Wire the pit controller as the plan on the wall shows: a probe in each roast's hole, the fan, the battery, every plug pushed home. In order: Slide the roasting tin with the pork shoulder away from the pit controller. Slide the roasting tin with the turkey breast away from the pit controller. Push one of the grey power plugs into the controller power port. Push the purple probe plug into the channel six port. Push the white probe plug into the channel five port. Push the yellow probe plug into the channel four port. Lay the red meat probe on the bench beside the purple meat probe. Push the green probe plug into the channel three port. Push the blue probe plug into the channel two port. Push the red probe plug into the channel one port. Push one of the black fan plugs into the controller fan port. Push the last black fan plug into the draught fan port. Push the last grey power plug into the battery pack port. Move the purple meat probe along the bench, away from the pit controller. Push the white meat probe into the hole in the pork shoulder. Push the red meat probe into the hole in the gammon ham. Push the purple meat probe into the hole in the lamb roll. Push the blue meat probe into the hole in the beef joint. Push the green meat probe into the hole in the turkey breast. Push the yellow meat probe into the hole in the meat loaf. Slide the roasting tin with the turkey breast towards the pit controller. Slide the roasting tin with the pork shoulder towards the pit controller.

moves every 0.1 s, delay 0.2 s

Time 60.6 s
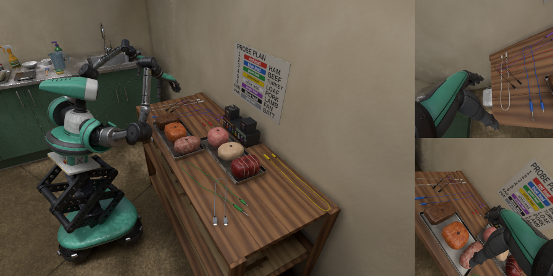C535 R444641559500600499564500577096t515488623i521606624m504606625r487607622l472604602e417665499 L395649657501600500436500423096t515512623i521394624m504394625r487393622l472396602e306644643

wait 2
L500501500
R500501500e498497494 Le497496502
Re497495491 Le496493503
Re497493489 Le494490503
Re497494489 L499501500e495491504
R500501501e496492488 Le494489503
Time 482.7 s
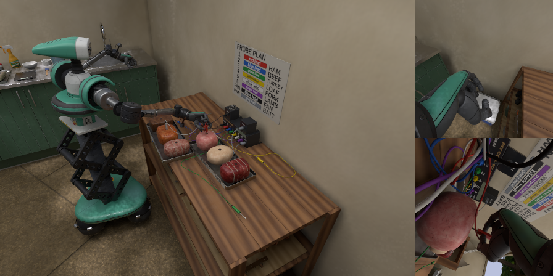C535 R499693546545522414589498546000t517535606i519556609m506546562r490543555l478542551e407648516 L356666730554581475462497408011t518471606i517434608m506456574r490460566l478460559e246668706

R500512498t504524483i506476481
Rt504525482
R500503498i506475480
R501499499
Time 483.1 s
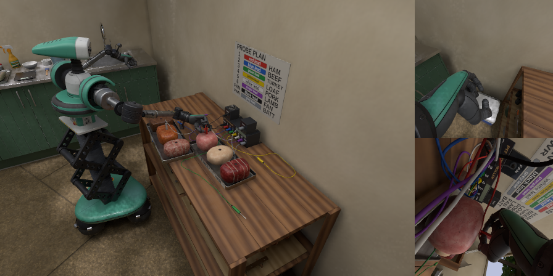C535 R499696546545522414589498546000t517536606i518556609m506546562r490543555l478542551e407649517 L355666730554581475462497408011t518471606i517434608m506456574r490460566l478460559e246668706

R501498499
hold
hold
Rr500500501
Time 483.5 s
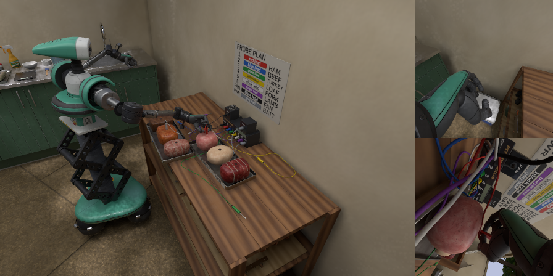C535 R499696546545523414589499546000t518536606i519556609m506546562r490543555l478542551e407649517 L356666730553581475462497408011t518471606i517434608m506456574r490460566l478460559e246668706

Rt502518488i504482487m500499503r500499502l500499501
Rt500505497i501497495m500499506r500498506l501499503
Rt499494501i499508499m500498508r500499506l501498507
Rt499492501i499510499r500499504l500499505
Rt499491502i498509500m500500503r500500502l500499503
Rt499493500i499504500m500500504r500500502l500500502
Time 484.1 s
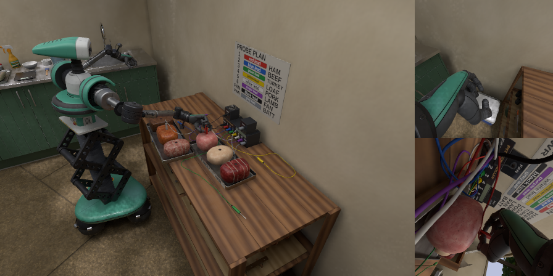C535 R500696546545522413589499546003t518533606i518560607m506544569r490542561l479540556e407648517 L356666730553581475461497408011t518471606i517434608m506456574r490460566l478460559e246668706

Rr500500502
R499500500i500499500r500500502l500500502
R497499505
R494497511t500499500r500499501
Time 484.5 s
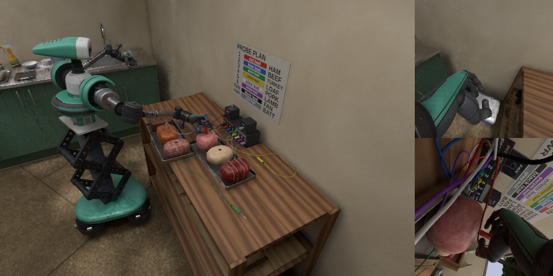C535 R500696546545522413589499546014t517526606i517567607m506543574r490541564l478539558e407648517 L356666730553581475462497408011t518471606i517434608m506456574r490460566l478460559e246668706

R489492521t500501500r500499501l501500501
R486486527501500500500t501502500
R488474523506503498500t501503500
R494464514511507496500r500500501
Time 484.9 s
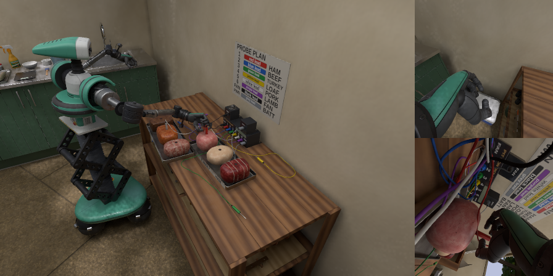C535 R496694552545523414589499546014t517526606i517566607m506543574r490541565l479539560e409649518 L356666730553581475461497408011t518471606i517434608m506456574r490460566l478460559e246668706

R498459506515510495500t500501500
R500459504516510495500
R500462508516510495500
R500465516516510495500
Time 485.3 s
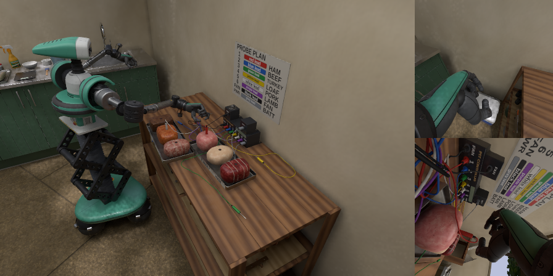C535 R494680557538534414592487536011t518528606i517566607m506543574r490541566l479539560e409647519 L356666730553581475461497408011t518471606i517434608m506456574r490460566l478460559e246668706

R500471526516510495500e516495522
R499477532516510495500e519493527
R499484536516510495500e519491531
R499489537516510495500
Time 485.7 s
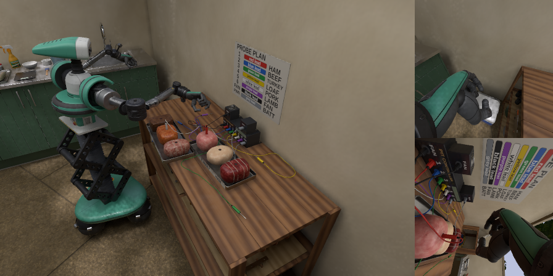C535 R493668565530551419595475519011t517528606i517566607m506543574r490541566l479539560e414646527 L356666730553581475462497408011t518471606i517434608m506456574r490460566l478460559e246667705

R499492538516510495500
R498494538516510495500
R498497538516509495500
R498498537516509495500
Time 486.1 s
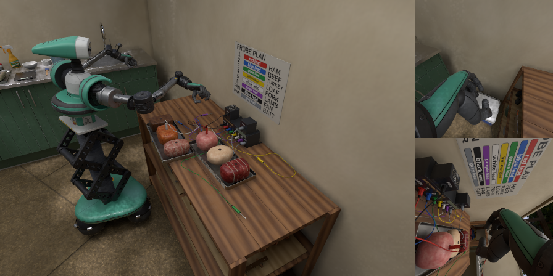C535 R493664581523567429594466498011t517528606i517566607m506543574r490541566l479539560e421643540 L356666730553581475462497408011t518471606i517434608m506456574r490460566l478460559e246667705

R498500537516510495500
R498501537516510495500
R498503537516509494500
R498505536516509494500e503499529
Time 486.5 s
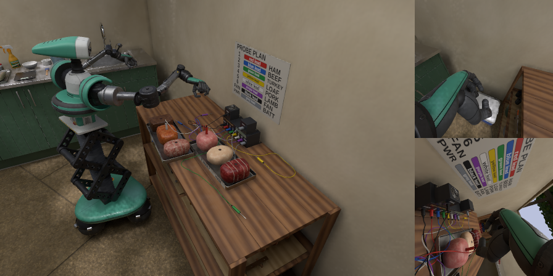C535 R492664596519580443590462477011t517528606i517566607m506543574r490541566l479539560e424642554 L356666730553581475462497408011t518471606i517434608m506456574r490460566l478460559e246667705

R498509536517510495500e501500528
R498512535517510495500
R497515533516509495500
R497519531516509495500
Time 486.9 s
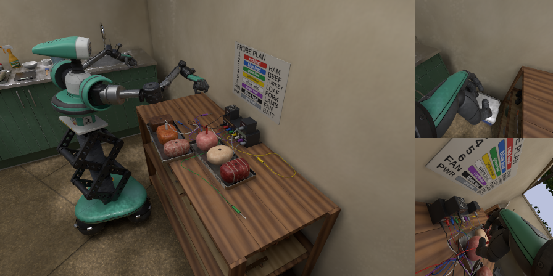C535 R491667612519590460582464456011t517528606i517566607m506543574r490541566l479539560e425643566 L356666730553581475462497408011t518471606i517434608m506456574r490460566l478460559e246667705

R498522529517510495500
R498524528517510495500
R498527525516509495500
R498529523516509495500
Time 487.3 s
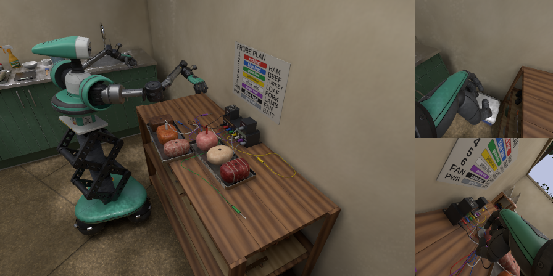C535 R490676625521595479572470438011t517528606i517566607m506543574r490541566l479539560e425647575 L356666730553581475462497408011t518471606i517434608m506456574r490460566l478460559e246667705

R498532520516510495500
R498533518516510494500
R498533518517509494500e498514505
R499533518517509495500
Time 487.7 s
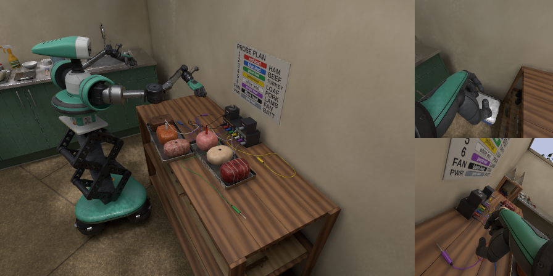C535 R489688635526596497561481423011t517528606i517566607m506543574r490541566l479539560e424654580 L356666730553581475462497408011t518471606i517434608m506456574r490460566l478460559e246667705

R498535517516509496500
R498537516514508496500
R499539514509505497500
R499540512
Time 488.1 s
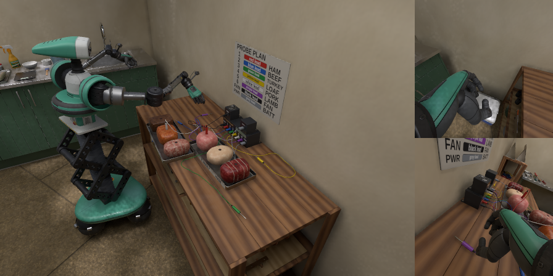C535 R489702643534593515549496413011t517528606i517566607m506543574r490541566l479539560e422661582 L356666730553581475462497408011t518471606i517434608m506456574r490460566l478460559e246667705

R499535507
R500526503
R500514500
hold
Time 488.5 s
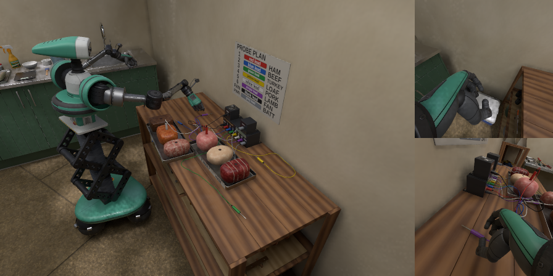C535 R489717648536591519546500411011t517528606i517566607m506543574r490541566l479539560e419666587 L356667730553581475462497408011t518471606i517434608m506456574r490460566l478460559e246667705

hold
hold
R502503499500503500500
R503508498500507500500
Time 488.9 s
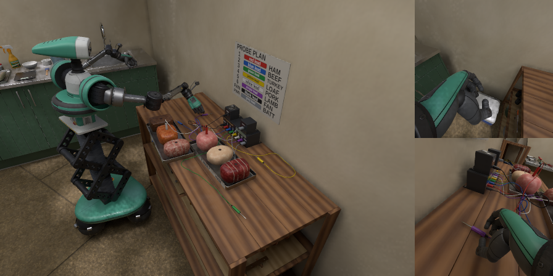C535 R489720647536591519547500411011t517528606i517566607m506543574r490541566l479539560e419667587 L356666730553581475461497408011t518471606i517434608m506456574r490460566l478460559e246667705

R504511496500510500500
R504512496500510500500
R503512496500507500500
R502511498
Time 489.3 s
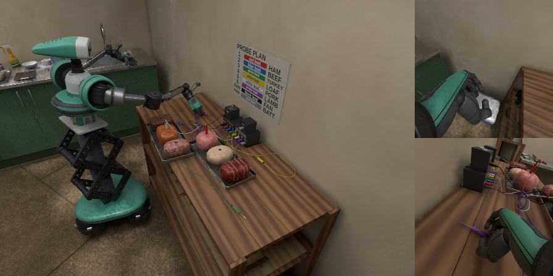C535 R490723646538591515537500407011t517528606i517566607m506543574r490541566l479539560e416668593 L356666730553581475462497408011t518471606i517434608m506456574r490460566l478460559e246667705

R501509498
R500508499
R500505499
hold
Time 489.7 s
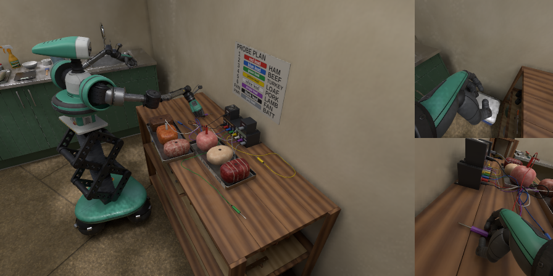C535 R491728645538591513533500406011t517528606i517566607m506543574r490541566l479539560e415669595 L356666730553581475462497408011t518471606i517434608m506456574r490460566l478460559e246667705

R500503500
hold
hold
Rt499502501i500498501
